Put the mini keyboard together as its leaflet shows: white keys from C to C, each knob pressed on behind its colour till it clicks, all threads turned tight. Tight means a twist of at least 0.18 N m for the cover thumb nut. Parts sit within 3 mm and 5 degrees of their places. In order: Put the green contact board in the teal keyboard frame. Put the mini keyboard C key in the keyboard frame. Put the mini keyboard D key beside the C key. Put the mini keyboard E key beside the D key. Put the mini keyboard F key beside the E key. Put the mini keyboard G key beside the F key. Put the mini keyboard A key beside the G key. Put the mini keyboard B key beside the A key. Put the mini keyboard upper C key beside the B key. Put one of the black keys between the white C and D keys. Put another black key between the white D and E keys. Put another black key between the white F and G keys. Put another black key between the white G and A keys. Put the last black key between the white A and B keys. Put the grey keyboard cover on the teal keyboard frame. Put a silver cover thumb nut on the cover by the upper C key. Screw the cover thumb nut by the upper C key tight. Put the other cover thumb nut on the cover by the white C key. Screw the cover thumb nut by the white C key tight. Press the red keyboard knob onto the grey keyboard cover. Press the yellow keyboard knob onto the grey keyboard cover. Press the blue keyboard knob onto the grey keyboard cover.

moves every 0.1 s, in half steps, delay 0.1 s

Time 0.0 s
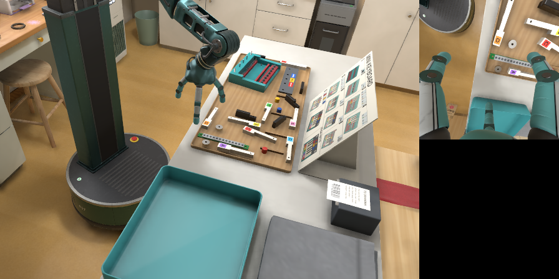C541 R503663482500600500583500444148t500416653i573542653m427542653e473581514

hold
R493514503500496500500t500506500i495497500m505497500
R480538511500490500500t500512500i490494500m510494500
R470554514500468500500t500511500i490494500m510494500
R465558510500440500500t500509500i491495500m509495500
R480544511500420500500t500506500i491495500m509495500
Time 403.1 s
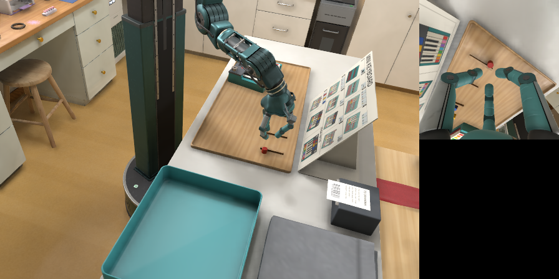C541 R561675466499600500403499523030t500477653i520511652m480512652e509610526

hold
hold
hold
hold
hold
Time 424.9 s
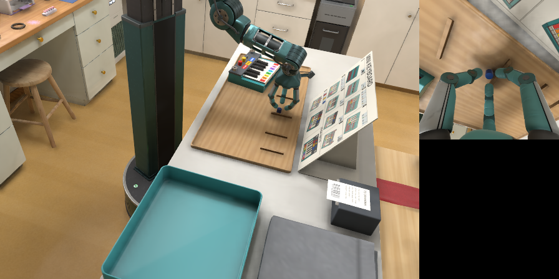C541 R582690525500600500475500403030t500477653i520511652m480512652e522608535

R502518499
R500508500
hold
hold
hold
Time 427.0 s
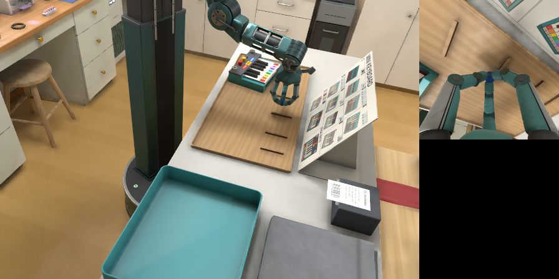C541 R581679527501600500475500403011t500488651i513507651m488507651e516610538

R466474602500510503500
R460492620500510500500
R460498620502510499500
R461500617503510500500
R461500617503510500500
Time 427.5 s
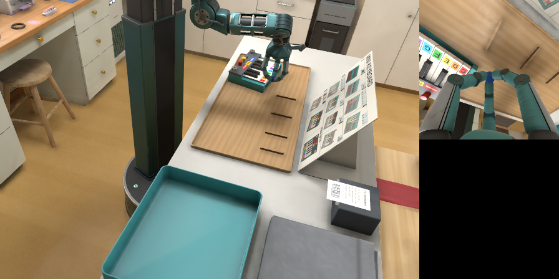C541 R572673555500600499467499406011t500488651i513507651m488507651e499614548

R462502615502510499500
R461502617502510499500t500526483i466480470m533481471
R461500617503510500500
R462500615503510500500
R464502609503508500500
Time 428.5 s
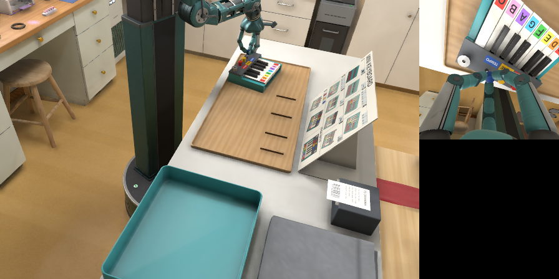C541 R554675607500600499453499412011t500487651i513507651m488507651e495614549

hold
R499500498502500499500
hold
hold
R504506499
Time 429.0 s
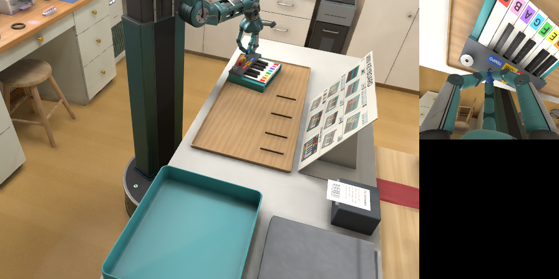C541 R554675607500600500453500412011t500487651i513507651m488507651e495614549

R505512496
R505514496
R502512499
R500510500
R500508500
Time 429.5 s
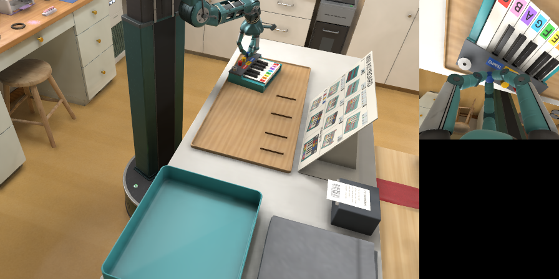C541 R555678606500600500453500412011t500487651i513507651m488507651e495614549

hold
hold
hold
R500506500
R500514500
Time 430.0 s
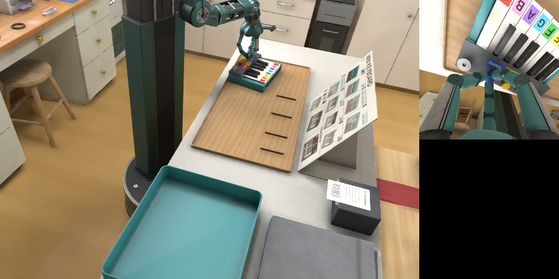C541 R555679606500600500453500412011t500487651i513507651m488507651e495614549

R502516499i466479469
R500518497
R499520498
R500520497t500527482i466481472
R500520497
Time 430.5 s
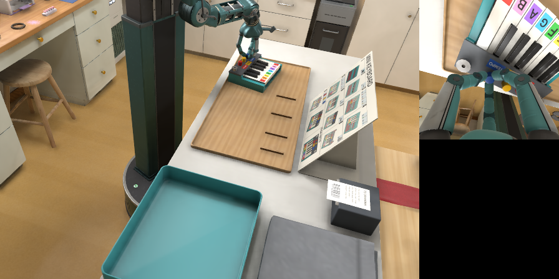C541 R555680607501600501453501412011t500488651i512507650m488507651e496614550

hold
hold
R500510497
R500500497
R500496497
R500494497
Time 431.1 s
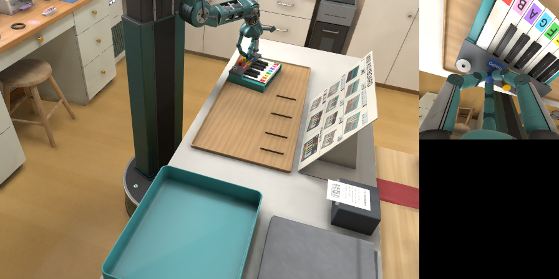C541 R555680607500600500453500412011t500488651i513507651m488507651e495614549

hold
R500494497500500500500
hold
hold
R502498499t500521487i473484480m527485480
R502500499t500507497i490494495m510494495
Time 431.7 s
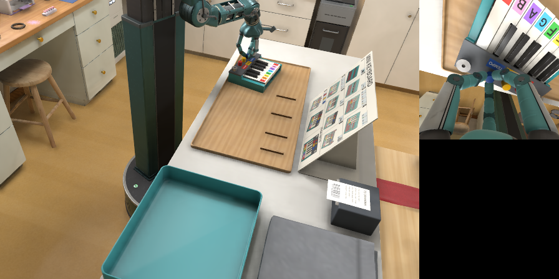C541 R555680606500600500453500412011t500487651i513507651m488507651e495614550

R502500499t500499500i500500501m500500501
Rt500499500i501501500m499500500
Rt500499499i501501499m499501499
Rt500499499i502501499m499501499
Rt500498499m499501499
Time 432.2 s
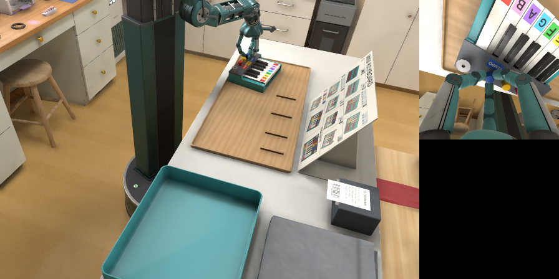C541 R555680606500600500453500412016t500485651i515508651m485509652e496614550

Rt500498500i502501500
R500498500i501500500
R500488500
R500476500
R500464500
R500448500t500498501i501500501m499501501
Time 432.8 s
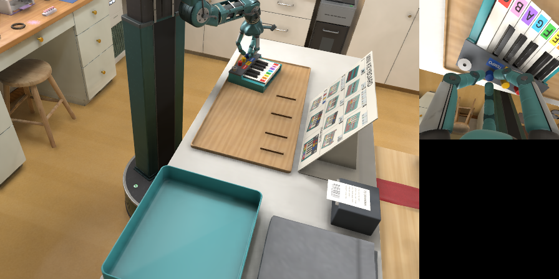C541 R555677606500600500453500412020t500483651i516509651m484509651e495614549

R500426500t500497501i501501501m498501501
R496412498t500497501m498501501
R484420487i501501501
R473442473m499501501
R469470468
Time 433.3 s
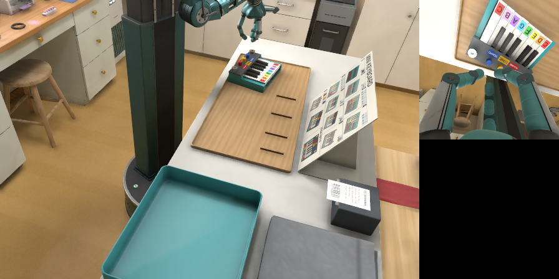C541 R553656604500600500453500412024t500479652i518510652m483510652e493614548

R470490473
R482500484
hold
R500500500
hold
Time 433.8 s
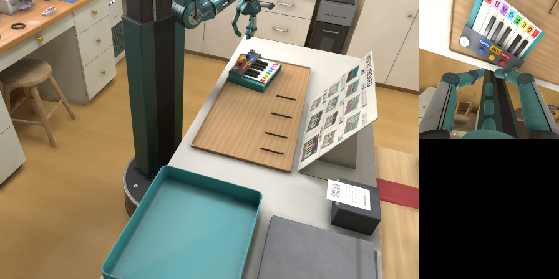C541 R548653599500600500453500412025t500479652i518510653m482511653e489614545

hold
hold
hold
hold
hold
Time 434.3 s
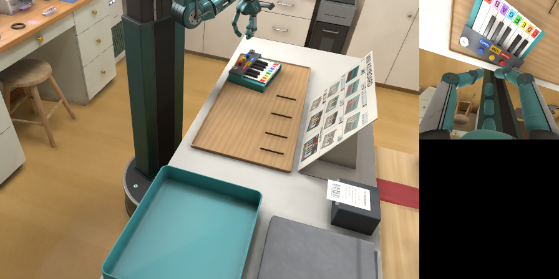C541 R548653599500600500453500412025t500479652i518510653m482511653e489614545

hold
hold
hold
hold
hold
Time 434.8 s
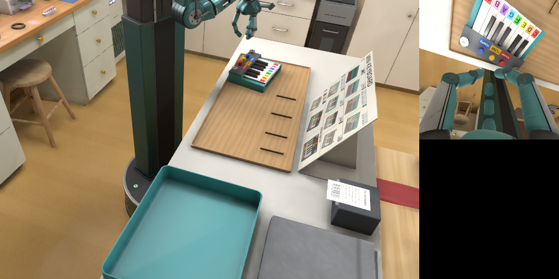C541 R548653599500600500453500412025t500479652i518510653m482511653e489614545

hold
hold
hold
hold
hold
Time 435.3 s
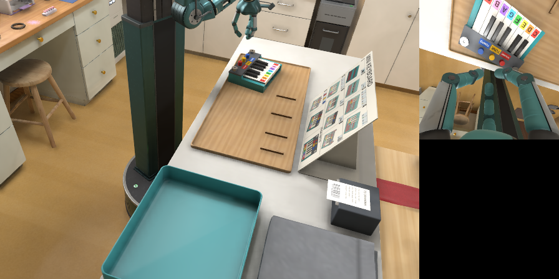C541 R548653599500600500453500412025t500479652i518510653m482511653e489614545

done
